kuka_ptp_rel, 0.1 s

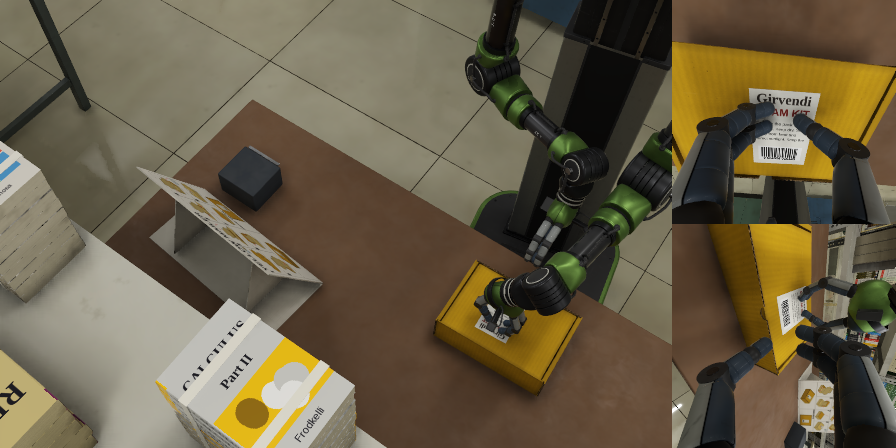R joints -55 -10 111 -15 -94 63, 406 13 144, 82 -13 -56, 55 -9 83, 25, tips 0 -22 145, 12 21 147, -12 21 147. L joints -18 22 71 39 -85 100, 569 -10 99, 1 -1 -100, -12 -99 1, 21, tips 0 19 144, 12 -19 145, -12 -20 146. Torso joints 734. Base. Camera 1368 52 1730, -45 -26 -85, -45 89 -3

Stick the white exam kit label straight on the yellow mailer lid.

R: PTP_REL {A1 -0.75, A2 -1.86, A3 2.55, A4 -0.10, A5 -0.85, A6 0.53}
R: GRIP(25.2)
L: PTP_REL {A1 -0.23, A2 -1.69, A3 2.38, A4 -0.06, A5 -0.40, A6 0.62}
L: GRIP(24.5)
